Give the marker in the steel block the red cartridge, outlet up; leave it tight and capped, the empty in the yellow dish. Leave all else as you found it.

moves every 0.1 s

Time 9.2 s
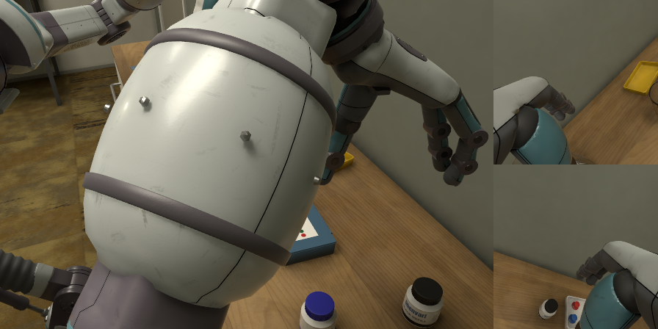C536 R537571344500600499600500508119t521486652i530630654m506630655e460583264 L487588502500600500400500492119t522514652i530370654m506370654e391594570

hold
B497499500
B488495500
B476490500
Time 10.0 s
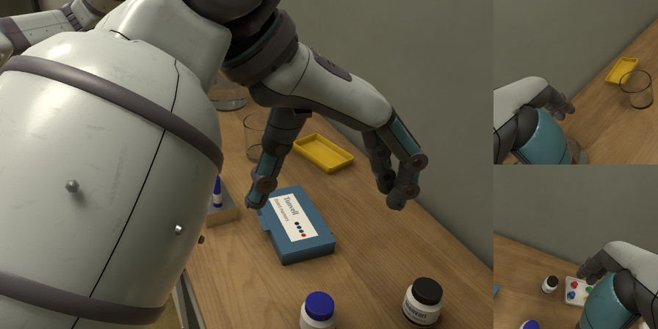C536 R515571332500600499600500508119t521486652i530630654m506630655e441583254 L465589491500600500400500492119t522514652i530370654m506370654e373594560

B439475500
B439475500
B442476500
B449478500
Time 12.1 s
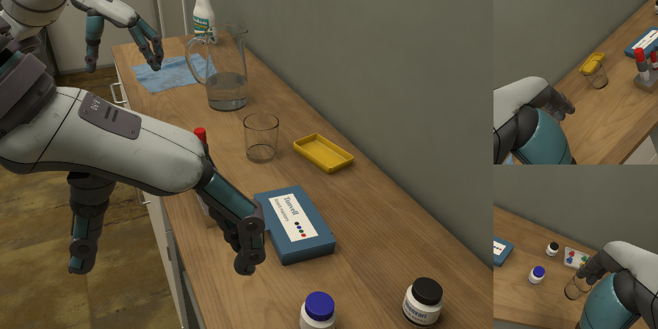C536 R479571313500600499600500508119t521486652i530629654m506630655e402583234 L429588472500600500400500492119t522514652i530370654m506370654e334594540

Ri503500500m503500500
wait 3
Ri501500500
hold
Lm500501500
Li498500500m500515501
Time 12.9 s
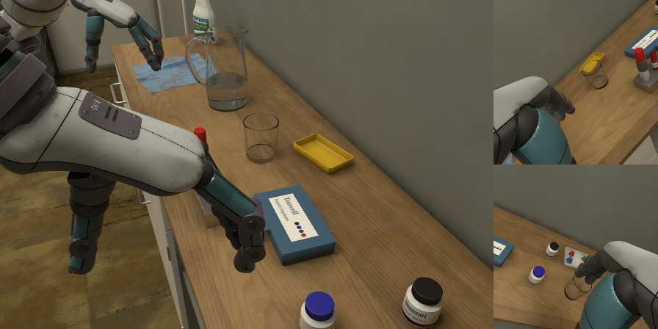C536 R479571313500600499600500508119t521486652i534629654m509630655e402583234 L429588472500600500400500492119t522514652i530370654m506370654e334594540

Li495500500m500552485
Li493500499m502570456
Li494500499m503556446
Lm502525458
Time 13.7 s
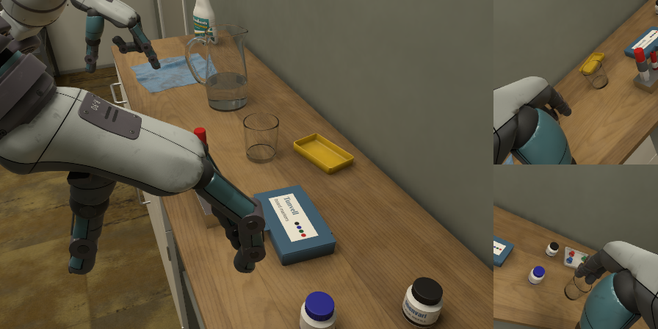C536 R479571313500600499600500508119t521486652i534629654m509630655e402583234 L429588472500600500400500492085t522514652i522371653m508446595e334594540

hold
R500501505500504500500t500503501i500494501m500497500e501493500 L501500498499499500500t500497501i500510502
R500502510500510500500t500506501i500491501m500493500e503484501 L502500497498499499500t500494501i500514502
R499503518500517500500t500509501i500489500m500490500e508476506 L503500495497498498500t500491501i500515501
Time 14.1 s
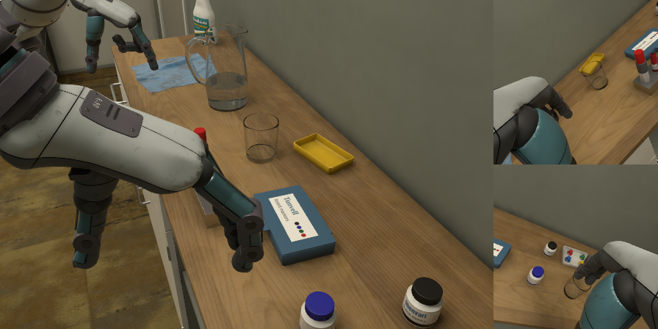C536 R479571315500600500600500501116t521489653i534624655m509627654e402580234 L430588471501600499400501491079t522511653i522379654m508446593e334595539

R499505526500523500500t500510501i500490500m500489500e514471513 L503500493496497497500t500489500i500512500
R499507534500529500500t500510500i500490500m500489500e522466523 L505500490495495496500t499489500i499511500
R499508538500534500500t500511500i500489500m500489500e527460532 L506500488494495496500t499489500i499511500
R499507536499532500500t500511500i500489500m501489500e525456534 L506500489494495497500t500489500i500511500
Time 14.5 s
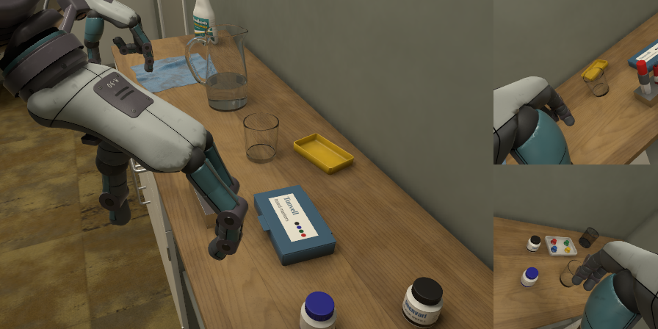C536 R478574328499600500593501462089t522502653i534610655m509613654e410566243 L432588467506600492401505485057t521498653i521394654m508446593e336597539

R500505532499528500500t500510500i500489500m501489500e517446531 L505500491495496497500t500489500i500511500e503503498
R499506529500527500500t500511500i500489500m500489500e511438531 L504500490495496497500t500489500i500511500e504507498
R498505530500529500500t500510500i500489500m500489500e509431540 L504499489495496496500t500489500i500505500
R498506533500531500500t500510500i500489500m500489500e509433549 L505500489495495496500t500489500i500504500
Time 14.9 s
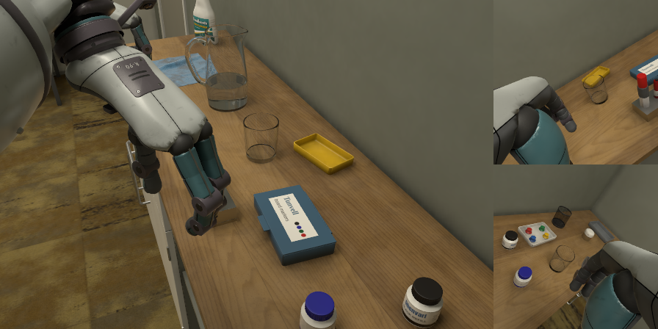C536 R478577341499600500569500428063t522515653i534596655m509600655e416542257 L434588462511598486403508478038t521484653i521406654m508446593e338600537

R499507537500534500500t500509500i500495500m500489500e509438558 L506501489494495496500t500499500
R500508538499537500500t500509500i500495500m500495500e509446567 L507502488493495496500t501486498i502518497m501500498
R500508539499538500500t500508500i500497500m500495500e508456571 L507502487493495495500t501500500i500501500m500500501
R499508540500537500500t500507499i500494499m500495499e507467570 L507501487493494495500t500497500i500499500m500500501
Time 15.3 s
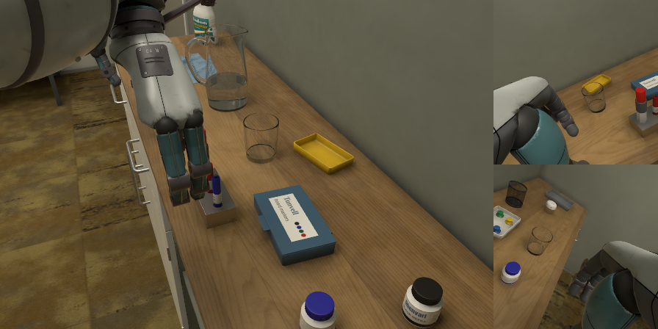C536 R477580356500600500524500403044t522525654i534589655m509590655e419519284 L437588457518596478405511470022t522474652i523417653m509446591e341604535

R499508541500537500500t500499500i500499500m500499500e506477569 L506501487494494496500t500501501
R499508540500537500500t500501500m500499500e505485566 L506502486494495496500
R499509540500537500500t501513497i499495499m500494498e504492562 L507503486493495495500
R499509540500537500500t500501500i500500501m500499500e504499557 L507502487493495495500
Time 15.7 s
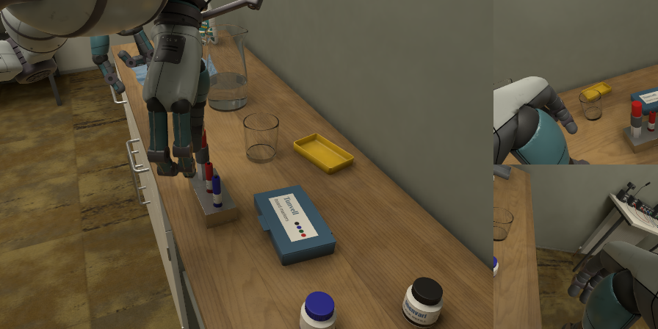C536 R477584373500600500470500404036t522530653i533586654m509587654e421512311 L440589451526592471409514461027t522475653i522410654m508446593e344609533

R498509541500537500500t500499500i500501500e505506552 L506503487493494496500
R498509540500537500500e506512545 L506503487493494496500
R499509540500537500500e507519536 L507504487494495495500
R499509539501538500500e510523529 L507504487494495495500
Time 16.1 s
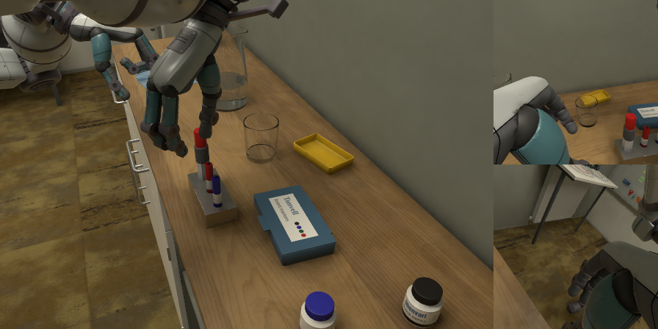C536 R476587390501600499425500434037t522529653i533587654m509587654e423516331 L443590445535587465413515453027t522475653i522410654m508446593e347615530

R499510539501538501500e508523523 L507505487493494496500
R499509539501537500500e510526514 L507505487493494496500
R499509540501537500500e509525507 L507506487494495496500
R499509538501537500500 L507507488494495495500
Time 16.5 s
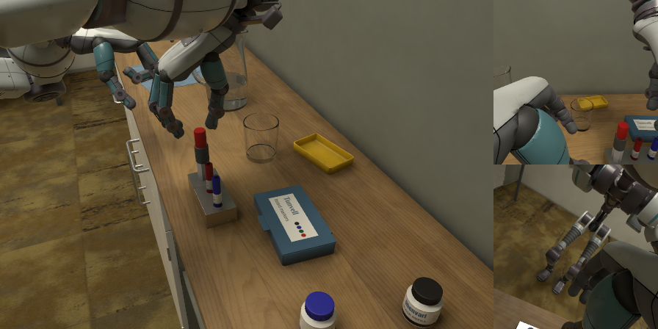C536 R476591407500600499402500482038t522529653i533587654m509587654e426526339 L447592440542581460418515444027t522475653i522410654m508446593e351621525

R499509533502533500500 L506506489494495496500
R498509527502526500500 L504506492495496497500
R499509516502518500500e506510489 L503503494497497498500
R500511507501512500500e506511486 L502502497
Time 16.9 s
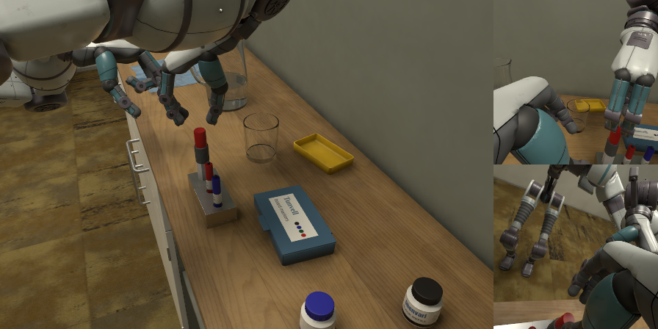C536 R475594419500600499402500522038t522529653i533587654m509587654e428530340 L449594436549576457423515439027t522475653i522410654m508446593e353627522

R501509500 L501501498499499499500
hold
R500500499501500500500
hold
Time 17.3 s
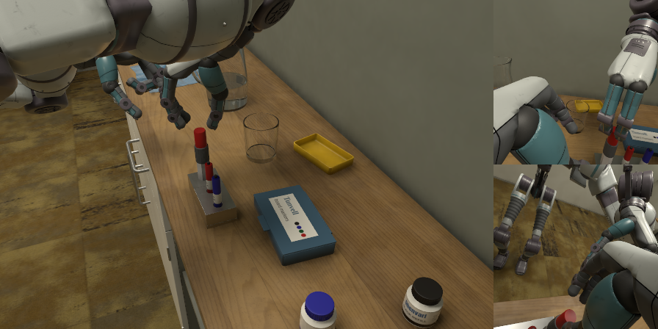C536 R475596419500600499404500527038t522529653i533587654m509587654e429532337 L449594436550575457423515438027t522475653i522410654m508446593e353628521

R500501500m500499500
R501505500t500501500 L501502499
R501510501t501510499i500496500m500496499 L501504499499499499500
R502518501t500501500i500498500m500499500 L502506499497498498500
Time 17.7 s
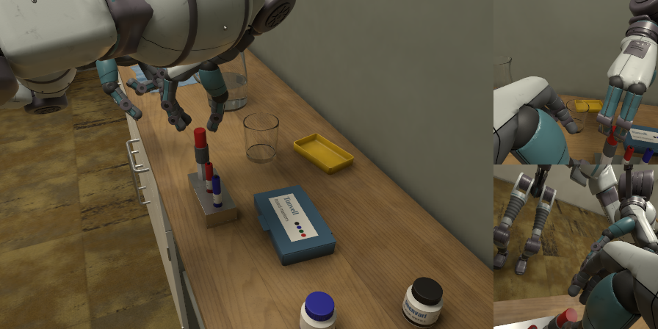C536 R475598419500600500404500527035t522531653i533587654m509585654e429533337 L450595435550575457424515437027t522475653i522410654m508446593e353628521

R502523502t500506499i500497499m500497499 L502508498496497498500
R502524501t499496501i500501500m500501501 L503511497495496497500
R501522500t499498501i500500501m500500501 L503514496495495496500
R500516500t500501501i500498501m500497501 L503515496494494496500
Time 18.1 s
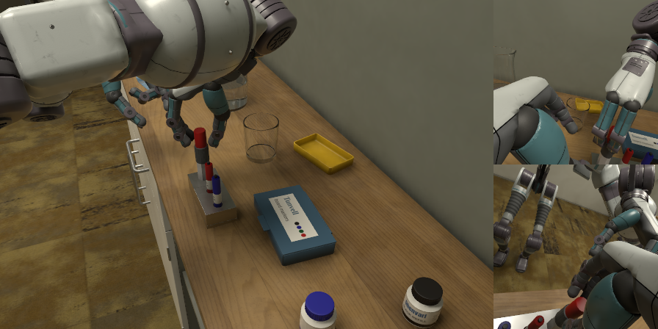C536 R476608420500600500404500527032t521532653i534585654m509584654e431538337 L451599434556570455428514432027t522475653i522410654m508446593e350634518

R500511500t500505500i500496500m500495500 L503514496494494496500
R500506500i500494500m500494500 L504515496494494496500
Rt500505500i500494500m500495500 L505515496494495496500
Rt500504500i500495500m500495500 L505515495493495496500e490519489
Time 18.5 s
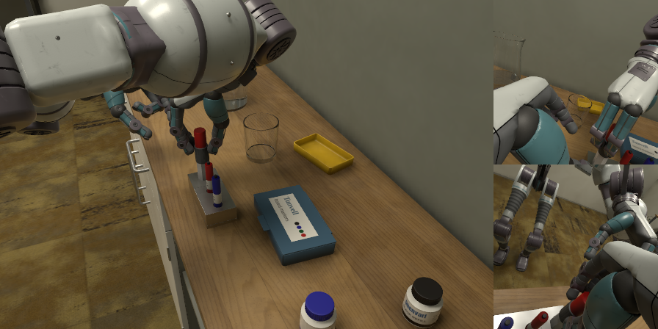C536 R476611420500600500404500527022t522537653i534579655m509579655e431539337 L453605433563562454434512426027t522475653i522410654m508446593e346643514

Rt500499500i500494500m500499500 L504514495493494495500e491519488
Rt500504499i500497499m500498499 L504514495494494495500
Rt501516495i499493497m499493496 L505514496494494496500
Rt503528491i498489496m499488495 L506514495494495496500
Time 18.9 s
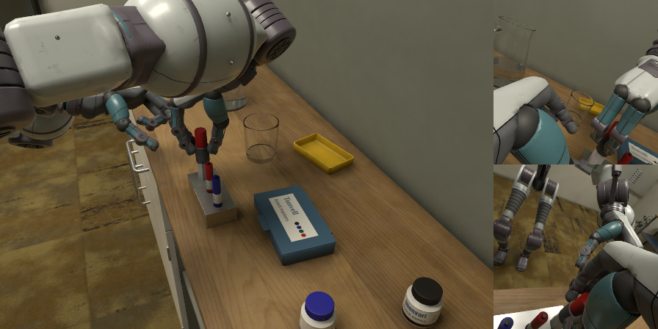C536 R476611420500600500404500527019t521537653i534576655m509577654e431539337 L455610431571554454441508420027t522475653i522410654m508446593e343651508

Rt502522493i498491497m499490496 L506515495494495496500
Rt502521493i498490497 L506514495494494496500
Ri498489496m500489496 L507513495494494496500
Rt502521493 L508512495494494496500e494518481
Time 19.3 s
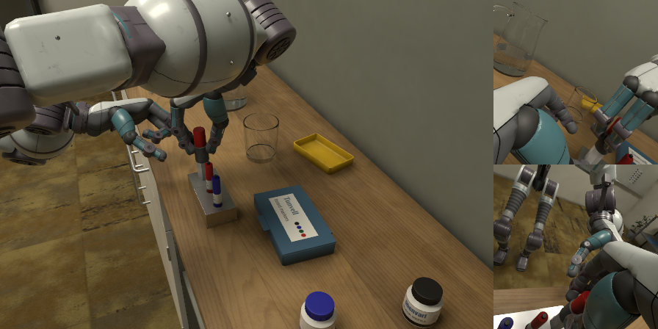C536 R476611420500600500404500527016t522540653i534577654m509576654e431539337 L458615429577545455448504415027t522475653i522410654m508446593e340660500

Ri498488496 L508513494493495496500e494517481
Rt502523492m499489495 L509510494495496496500e497515483
Rm499488495 L509509494497497497500e500512485
Rt502524492i498488496 L508506496498498499500e502506489
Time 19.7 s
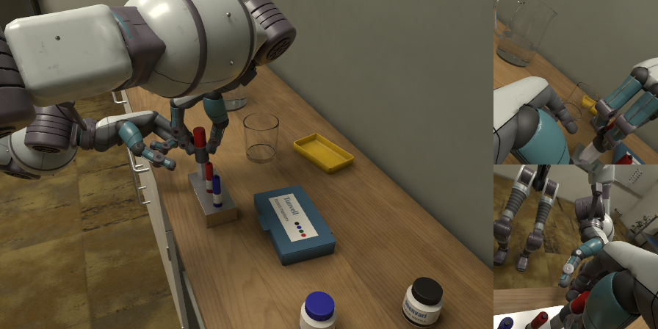C536 R476611420500600500404500527016t522540653i534576654m509576654e431539337 L462620427582538457453501412027t522475653i522410654m508446593e339666493

Ri498487496 L506504497e503503494
Rt503525491
Rm500487495
Rt503526491 L500500500
